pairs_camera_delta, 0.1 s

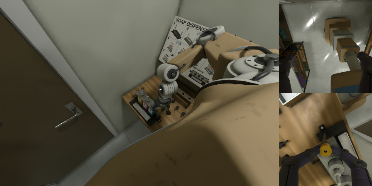R 129 112 650, 0 57 82, -99 13 -9, 18, tips 0 -17 145, 0 17 146. L -381 108 194, 11 68 73, 77 -53 37, 126, tips 0 75 146, 0 -74 147. Base. Head -40 55. Camera 1585, 0 -57 -82

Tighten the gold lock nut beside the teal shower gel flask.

R: position x=+0 y=+0 z=+0 rotation rx=-0.1 ry=+0.5 rz=+0.7 grip=-15 thumb thumb_x=+0 thumb_y=+20 thumb_z=-9 index index_x=+0 index_y=-28 index_z=-15 | L: position x=+0 y=+0 z=+0 | base forward=+0 left=+0 turn_left=+0.0
